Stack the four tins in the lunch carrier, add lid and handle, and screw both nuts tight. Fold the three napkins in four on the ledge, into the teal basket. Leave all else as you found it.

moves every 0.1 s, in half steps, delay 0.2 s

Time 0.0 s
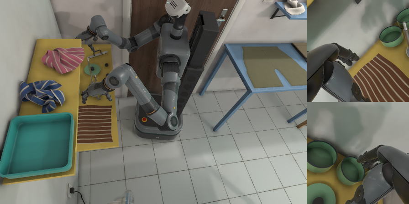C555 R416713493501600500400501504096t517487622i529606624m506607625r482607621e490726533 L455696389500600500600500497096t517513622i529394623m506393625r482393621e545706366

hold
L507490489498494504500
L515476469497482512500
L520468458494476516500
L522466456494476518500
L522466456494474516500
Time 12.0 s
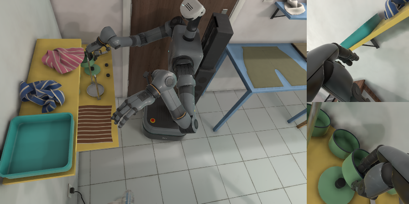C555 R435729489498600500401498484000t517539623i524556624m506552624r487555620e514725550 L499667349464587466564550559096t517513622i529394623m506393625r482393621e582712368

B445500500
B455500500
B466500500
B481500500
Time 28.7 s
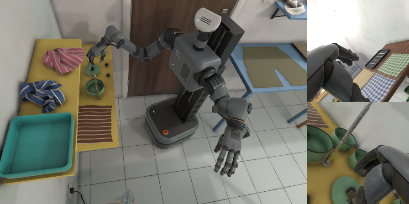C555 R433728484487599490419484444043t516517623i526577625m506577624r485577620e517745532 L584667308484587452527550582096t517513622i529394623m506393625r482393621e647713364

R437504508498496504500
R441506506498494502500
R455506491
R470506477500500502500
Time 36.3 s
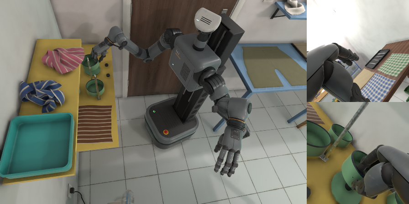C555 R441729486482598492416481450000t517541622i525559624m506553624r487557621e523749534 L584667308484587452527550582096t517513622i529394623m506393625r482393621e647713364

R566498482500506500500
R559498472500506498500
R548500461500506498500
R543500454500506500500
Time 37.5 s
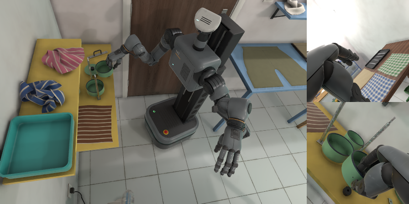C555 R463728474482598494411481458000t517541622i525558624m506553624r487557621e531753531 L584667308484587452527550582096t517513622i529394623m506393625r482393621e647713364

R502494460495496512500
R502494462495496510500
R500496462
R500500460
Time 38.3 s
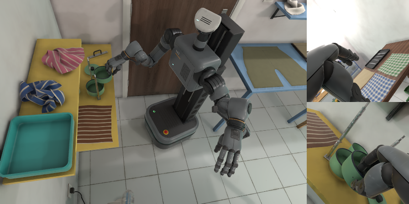C555 R463727458475596490414473457000t517541622i525558624m506553624r487557621e528753525 L584667308484587452527550582096t517513622i529394623m506393625r482393621e647713364

R488502463
R485502464
R483502472t502522490
R479502484
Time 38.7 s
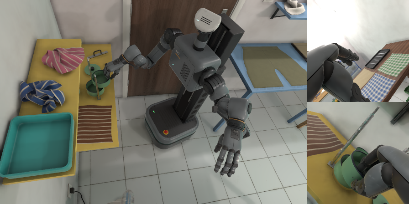C555 R460728450475596490414473457000t517541622i525558624m506553624r487557621e524751520 L584667308484587452527550582096t517513622i529394623m506393625r482393621e647713364

R477502490
R475502489
R475500487
R479500490
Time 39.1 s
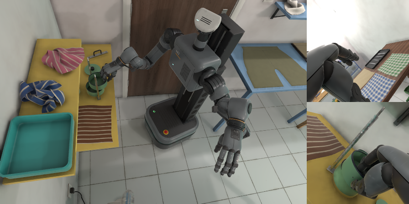C555 R455729446475596490414473457000t517541622i525558624m506553624r487557621e522750518 L584667308484587452527550582096t517513622i529394623m506393625r482393621e647713364

R486500495
hold
R500500500
hold
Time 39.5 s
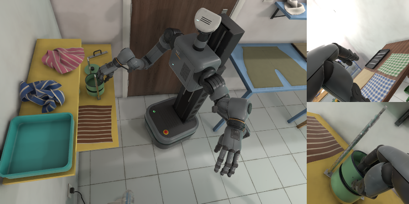C555 R452729445475596490414473456000t517541622i525558624m506553624r487557621e520749517 L584667308484587452527550582096t517513622i529394623m506393625r482393621e647713364

hold
R498504500
R496508500
R496508500
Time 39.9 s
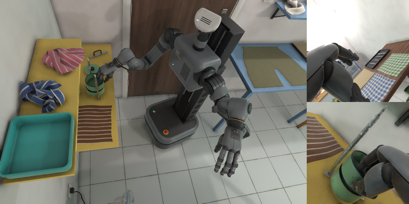C555 R452730445475596490414473457000t517541622i525558624m506553624r487557621e520749517 L584667308484587452527550582096t517513622i529394623m506393625r482393621e647713364

R498506500
R500506500
R502508500
R502508500
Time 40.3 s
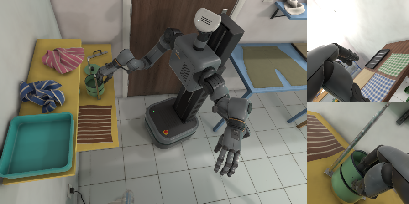C555 R452731444475596490414473457000t517541622i525558624m506553624r487557621e521750517 L584667308484587452527550582096t517513622i529394623m506393625r482393621e647713364

R500506500
hold
hold
Rt501516494i499489496m500493497
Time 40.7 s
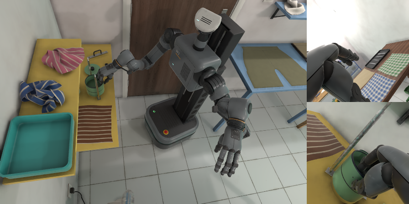C555 R452732444474596489414472457000t517541623i525558624m506553624r487557621e521750518 L584667308484587452527550582096t517513622i529394623m506393625r482393621e647713364

R500502500t500506498i500496499m500498499r500499499
Rt500499500i500501500m500501500r500501500
Rt500499500i500501500m500501500r500502500
Rt500498500i500502500m500502500r500502500
Rt500498500i500502500m500502500r500502500
Rt500493500i501506500m500507500r500505500
Rt500486500i501512500m500512500r499509500
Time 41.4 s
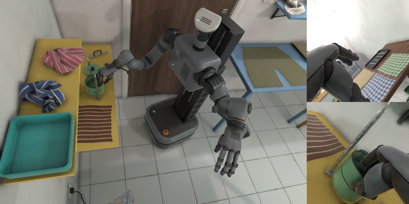C555 R452733444475596490414473457004t517538623i525561624m506556624r486559621e522750518 L584667308484587452527550582096t517513622i529394623m506393625r482393621e647713364

Rt499484500i501514500m500515500r499512500
Ri501509500m500512500r499510500
Ri500503500
Ri500498500
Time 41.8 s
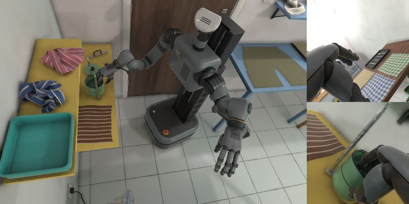C555 R452733444475596490414473457034t517523623i526575624m506571624r485571621e522750518 L584667308484587452527550582096t517513622i529394623m506393625r482393621e647713364

R500496502t500498501i500498500r500501500
R500478502
R500460500
R500452498
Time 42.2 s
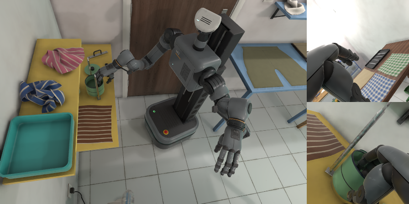C555 R452731445475596490414473457038t516520624i526574624m506574624r485574621e521750517 L584667308484587452527550582096t517513622i529394623m506393625r482393621e647713364

R500454500
R500470500
hold
R500500502
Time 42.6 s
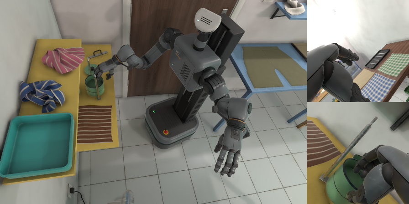C555 R452722444475596489414473457038t516519624i526574624m506574624r485574621e516747513 L584667308484587452527550582096t517513622i529394623m506393625r482393621e647713364

hold
hold
R500500500
R505496507500500498500t500497500i500503500m500503500r500503500
R512488519501500494500
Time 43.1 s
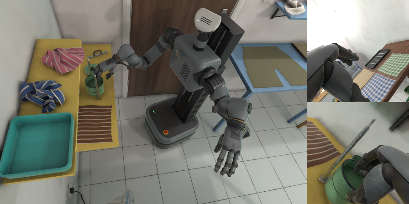C555 R452722444475596490414473457038t516519624i526574624m506574624r485574621e516747513 L584667308484587452527550582096t517513622i529394623m506393625r482393621e647713364

R517482530501502490500
R519478532501502490500
R514484540503500492500
R507492551503498494500
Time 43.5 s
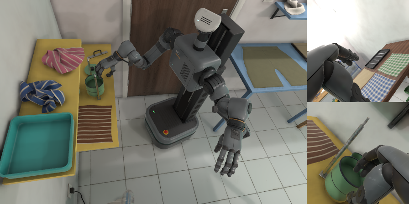C555 R455719450480597490412478457043t516517624i526576624m506577625r485577621e516746513 L584667308484587452527550582096t517513622i529394623m506393625r482393621e647713364

R502498562503496494500
R502500564503496494500
R492500561502492496500
R476504558502488498500
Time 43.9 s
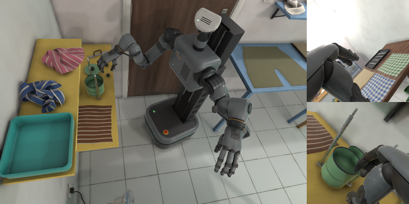C555 R456718462484598491413482455043t516517624i526577624m506577625r485577621e517747517 L584667308484587452527550582096t517513622i529394623m506393625r482393621e647713364

R464506555500486500500
R460508556500486500500
R460508556500486500500
R460508556500484500500
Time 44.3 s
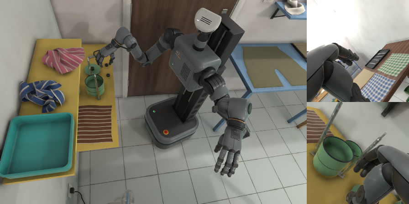C555 R449719474486599490418483446043t516517624i526577624m506577625r485577621e517747523 L584667308484587452527550582096t517513622i529394623m506393625r482393621e647713364

R451510545500480502500
R435512528498474502500
R422514514498468502500
R419514510498466504500
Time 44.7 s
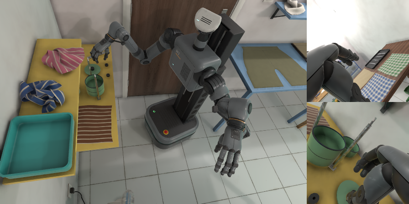C555 R439721483487598488427482434044t516517624i526576624m506577625r485577621e514745527 L584667308484587452527550582096t517513622i529394623m506393625r482393621e647713364

R419514510498468504500
R418514512498468504500
R426514501498466504500
R438512480498466504500
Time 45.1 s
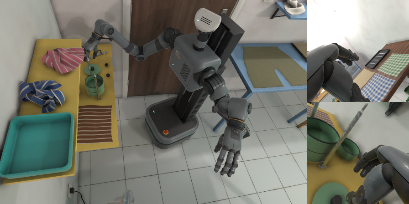C555 R421725485490598483446480418044t516517624i526577624m506577625r485577621e504736528 L584667308484587452527550582096t517513622i529394623m506393625r482393621e647713364

R447510465498468502500
R450510459498466502500
R448512459498466502500
R448512461498468502500
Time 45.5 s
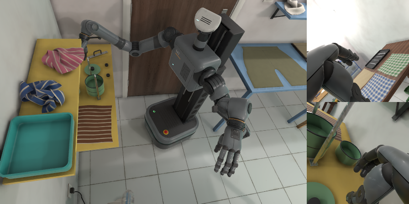C555 R409727479494597479469478408044t516517624i526577624m506577625r485577621e494724524 L584667308484587452527550582096t517513622i529394623m506393625r482393621e647713364

R462510458498474502500
R488506457
R505506452500496502500
R509508453500498502500
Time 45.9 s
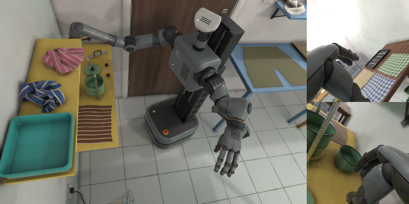C555 R402730469498597476487476404044t516517624i526577624m506577625r485577621e487711516 L584667308484587452527550582096t517513622i529394623m506393625r482393621e647713364

R509508453
R509508453
R509506453500498500500
R509506453
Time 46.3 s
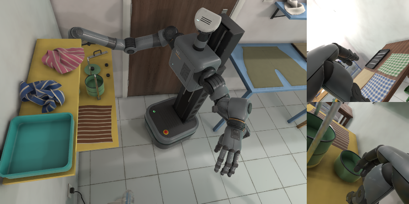C555 R404731459497597476488476404044t516517624i526577624m506577625r485577621e488713512 L584667308484587452527550582096t517513622i529394623m506393625r482393621e647713364

R509506453500498500500
R509506455500498500500
R508504465
hold
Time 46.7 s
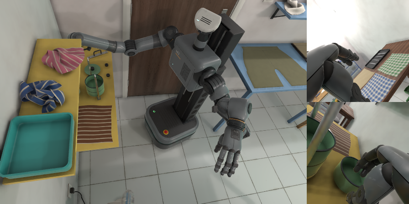C555 R405732450498597476489476404044t516517624i526577624m506577625r485577621e488713509 L584667308484587452527550582096t517513622i529394623m506393625r482393621e647713364

R500500496
hold
hold
R498522502504500500500t501503500r500497500
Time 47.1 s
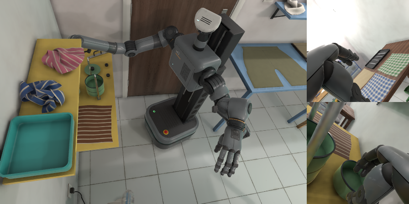C555 R406733447498597476489476404044t516517624i526577624m506577625r485577621e488713506 L584667308484587452527550582096t517513622i529394623m506393625r482393621e647713364

R498542502506500501500t501508499i500497500m500498500
R498544502506500499500t500503500i500498500r500498500
R500534502t500505499i500498500
R500530500t500498500m500499500
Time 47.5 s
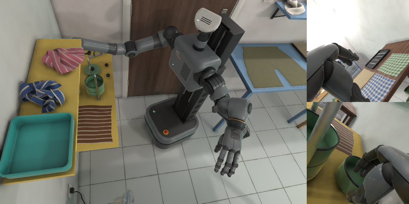C555 R406740447498598479489479403037t517522623i526575624m506575625r485574621e488713506 L584667308484587452527550582096t517513622i529394623m506393625r482393621e647713364

R500528500m500499500
R500516500
hold
hold
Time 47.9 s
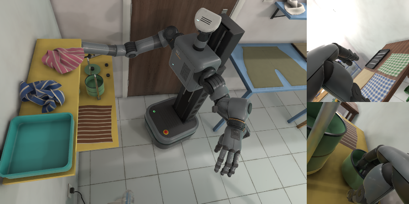C555 R406745447498598480489479403037t517521623i526574624m506574624r485574621e489714506 L584667308484587452527550582096t517513622i529394623m506393625r482393621e647713364

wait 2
Rt500504500i500496500m500495500r500495500
hold
Rt500504500i500496500m500495500r500495500
Rt500504500i500496500m500495500r500495500
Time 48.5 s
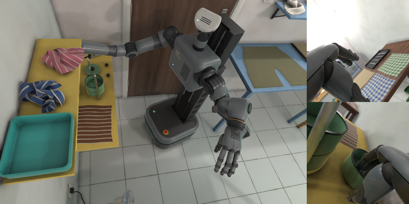C555 R406745447498598480489479403032t517523623i526571624m506570625r485571621e489715506 L584667308484587452527550582096t517513622i529394623m506393625r482393621e647713364

Ri500496500m500495500r500495500
Rt500503500i500496500m500495500r500495500
Rt500504500i500496500m500495500r500495500
Ri500496500m500495500r500495500
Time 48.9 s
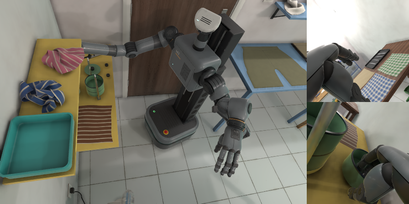C555 R406745447498598479489479403023t517526623i525567624m506565625r486565621e489715506 L584667308484587452527550582096t517513622i529394623m506393625r482393621e647713364

Rt500504500i500496500m500495500r500495500
Rt500504500i500496500m500495500r500495500
Rt500504500i500496500m500495500r500495500
Rt500504500i500496500m500495500r500495500
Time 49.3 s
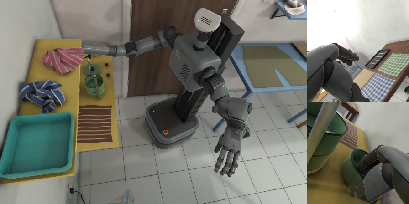C555 R406745447498598479489479403014t517530623i525563624m506559625r486560621e489715506 L584667308484587452527550582096t517513622i529394623m506393625r482393621e647713364

Rt500504500i500495500m500495500r500501500
Rt500504500i500495500m500496500
Rt500504500i500495500
Rt500505500i500501500
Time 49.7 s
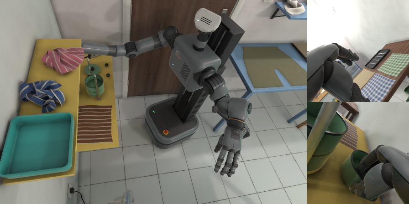C555 R406745447498598479489479403003t517535624i524557625m506552625r486558621e489715506 L584667308484587452527550582096t517513622i529394623m506393625r482393621e647713364

Rt500508498i500495498m500497499r500499499
Rt502517493i499489495m500495497r500497499
Rt502520491i499486494m500493496
Rt502518492i499487495
Rt502519493m500493497
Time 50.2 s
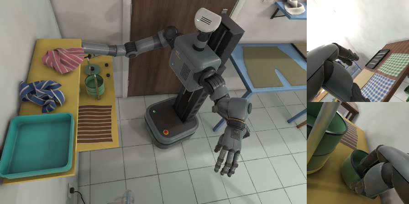C555 R406745447498598480489479403000t517538623i524556624m506551625r487557620e489715506 L584667308484587452527550582096t517513622i529394623m506393625r482393621e647713364

Rr500498499
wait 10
R500496500 L500496500
R500486500e502488496 L500486500e500486500
R500470500e502472496 L500472500e500472502
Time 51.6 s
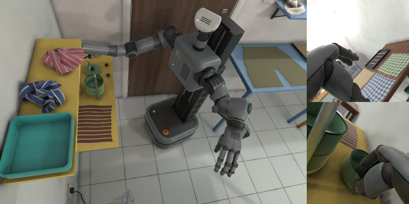C555 R406745447498598480489480403000t517538623i524555624m506551625r487556620e489715506 L584667308484587452527550582096t517513622i529394623m506393625r482393621e647713364

R502456500e500460500 L502458502e500460500
R502448502t503520491i499487495m500492496e500458502 L502450502e498452496
R500448502t503523490i499485494e500458500 L502448500e498450496
R500454500t503524489m500491495e500460500 L500456500e498456498
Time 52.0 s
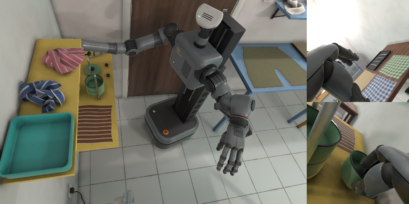C555 R406738447498598480489480403000t517538623i524556625m506551625r487557620e489709505 L584660308484587452527550582096t517513622i529394623m506393625r482393621e647707364

R500460498t503525488i499484493e500460500 L500460500e498460500
R500460500t504527488i499483493m500490495r500497499e500460500 L500460500e500460500
R500460502e500462500 L502460500e500462500
R500462500e502464500 L502464500e500464502
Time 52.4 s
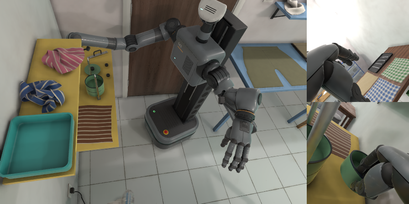C555 R406727447498598480489480403000t517539623i524555625m506551625r487557620e489698505 L584649308484587453527550582096t517513622i529394623m506393625r482393621e647695363

R500462500e502462500 L500464500e500464502
R500460500e502460500 L500462500e500460502
R500460500e500460502 L500458502e500460500
R502464500e502464502 L502464502e502464502
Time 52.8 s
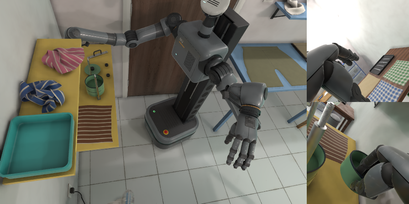C555 R406719447498598480489480403000t517539623i524555625m506551625r487557620e489690505 L584641308484587453527550582096t517513622i529394623m506393625r482393621e647687363

R502476502e502470500 L502478500e503474508
R500490500
L500498500
hold
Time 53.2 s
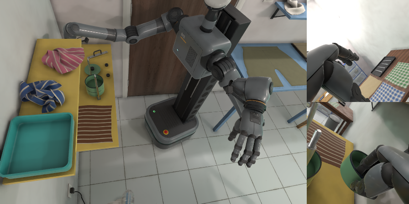C555 R406714448498598480489480403000t517539623i524555625m506551625r487557620e489683505 L584635308484587452527550582096t517513622i529394623m506393625r482393621e647681364

R500496500498500502500
hold
R501498508
R501500530498504500500
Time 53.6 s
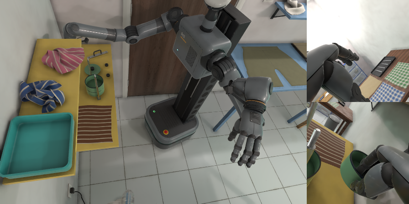C555 R406714447498598479489479403000t517539623i524555625m506551625r487557620e489684505 L584635308484587452527550582096t517513622i529394623m506393625r482393621e647681364

R501502554496508502500
R500502564494508501500
R500502564494508501500
R500502562496510502500
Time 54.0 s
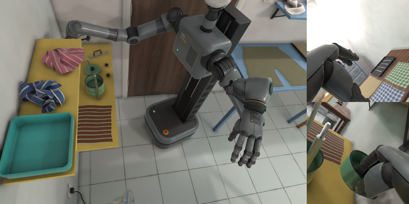C555 R405714457496597477485477404000t517539623i524555625m506551625r487557620e491689511 L584635308484587453527550582096t517513622i529394623m506393625r482393621e647681364

R502502560496510502500
R502502560494508499500
R506502559496510500500
R522502546498520500500
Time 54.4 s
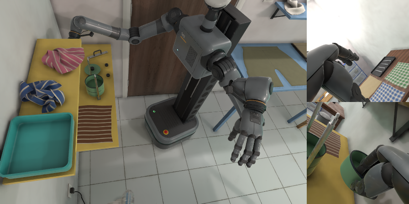C555 R405715470494596474479473406000t517539623i524555625m506551625r487557620e495695519 L584635308484587453527550582096t517513622i529394623m506393625r482393621e647681364

R537502536498528500500
R545502531498530500500
R545500531500530500500
R545502533500530500500
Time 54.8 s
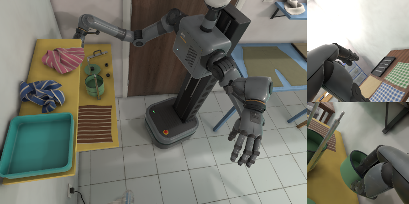C555 R411715479489596474462472412000t517539623i524555625m506551625r487557620e505706525 L584635308484587452527550582096t517513622i529394623m506393625r482393621e647681364

R545502531500528500500
R543502530500528500500 L500500500
R546502525498528500500
R551502509498528498500e561534490
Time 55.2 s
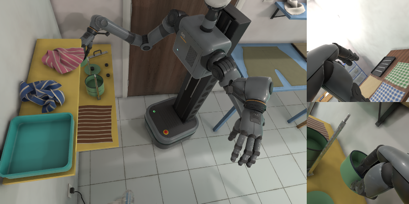C555 R421716486483596478444472422000t517539623i524555625m506551625r487557620e518716529 L584635308484587452527550582096t517513622i529394623m506393625r482393621e647681364

R555502493500528498500e562532480
R558500486500528500500e564530480
R558500484500528500500e562524502
R558502484500528500500e559516514
